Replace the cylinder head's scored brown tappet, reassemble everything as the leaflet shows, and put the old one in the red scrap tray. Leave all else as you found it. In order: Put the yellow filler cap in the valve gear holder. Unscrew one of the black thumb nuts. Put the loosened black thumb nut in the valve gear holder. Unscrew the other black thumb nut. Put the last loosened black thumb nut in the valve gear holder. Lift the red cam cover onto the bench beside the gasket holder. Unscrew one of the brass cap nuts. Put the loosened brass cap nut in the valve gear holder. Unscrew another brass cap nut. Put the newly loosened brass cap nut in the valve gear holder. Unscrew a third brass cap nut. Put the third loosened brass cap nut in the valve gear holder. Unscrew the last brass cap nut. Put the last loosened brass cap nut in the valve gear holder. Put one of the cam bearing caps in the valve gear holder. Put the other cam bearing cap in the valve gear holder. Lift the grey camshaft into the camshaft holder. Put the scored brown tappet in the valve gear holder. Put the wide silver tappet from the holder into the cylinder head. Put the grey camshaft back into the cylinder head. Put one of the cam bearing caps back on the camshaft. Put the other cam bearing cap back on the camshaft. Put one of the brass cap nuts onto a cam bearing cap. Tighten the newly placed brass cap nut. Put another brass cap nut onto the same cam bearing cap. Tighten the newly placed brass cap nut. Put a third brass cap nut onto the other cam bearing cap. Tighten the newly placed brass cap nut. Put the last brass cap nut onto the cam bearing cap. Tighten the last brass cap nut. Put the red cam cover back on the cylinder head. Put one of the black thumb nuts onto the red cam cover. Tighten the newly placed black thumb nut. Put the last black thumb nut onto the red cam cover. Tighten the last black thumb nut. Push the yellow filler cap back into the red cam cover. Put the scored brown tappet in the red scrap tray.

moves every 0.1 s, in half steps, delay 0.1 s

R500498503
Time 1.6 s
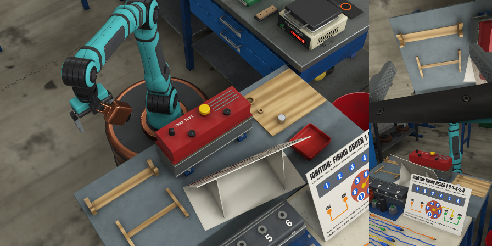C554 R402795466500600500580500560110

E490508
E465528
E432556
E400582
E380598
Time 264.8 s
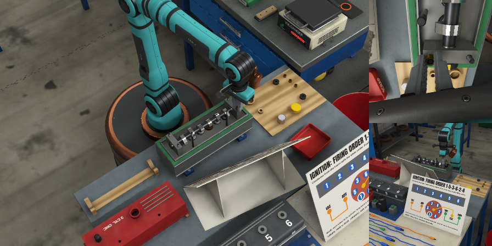C554 R521848511500600500420500559012

R498494501500372500500
R499494503500380500500
R498494502500418500500
hold
hold
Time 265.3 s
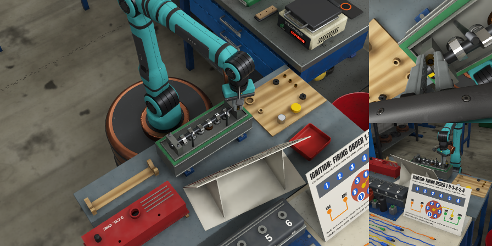C554 R521847511500600500402500478012

hold
hold
R500496502500500500514
R500496502500506500511
R498498501500544500500
R498500502500588500500
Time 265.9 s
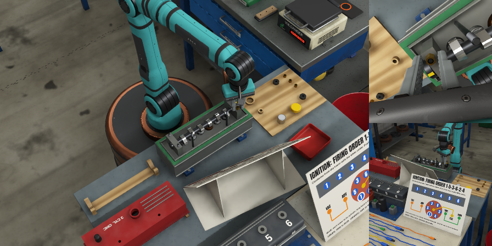C554 R521847511500600500402500480023

R498500500500616500500
R500498502500626500500
R498498502500626500500
R499498503500626500500
R498498501500626500500
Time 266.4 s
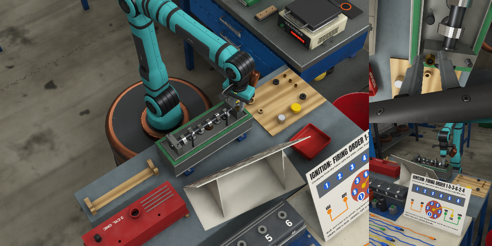C554 R521847511500600500424500565023

R499498501500628500500
R499498502500628500500
R497498501498626499500
R498498502498626500500
R498498502498626500500
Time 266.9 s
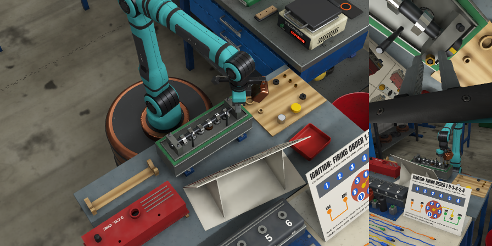C554 R521847511500600500524500597023

R499498502500628500500
R500498500500628500500
R498498501499626498500
R499498502498626499500
R499498502500626500500
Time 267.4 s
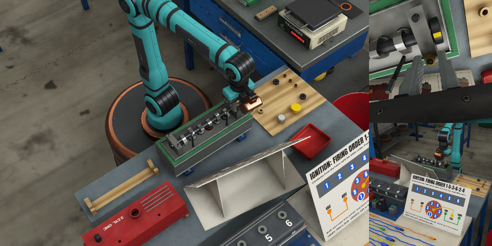C554 R521847511500600500591500541023

R499498502500628500500
R500498500500628500500
R498496502500626500500
R498498501500626500500
R498498501500626500500
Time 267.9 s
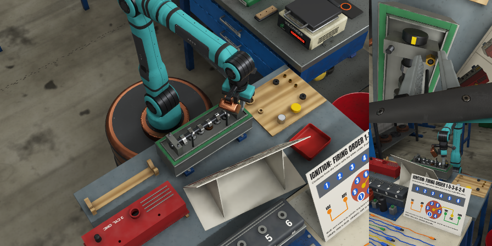C554 R521847511500600500583500445023

R498498501500626500500
R499498502500626500500
R499498502500628500500
R499498502500620500500
R498498502502582500500
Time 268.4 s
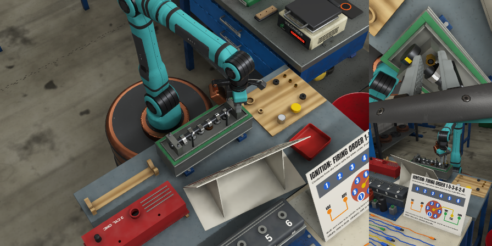C554 R521847511500600499488499401023

R498498502502540500500
hold
R498498501500500500477
hold
hold
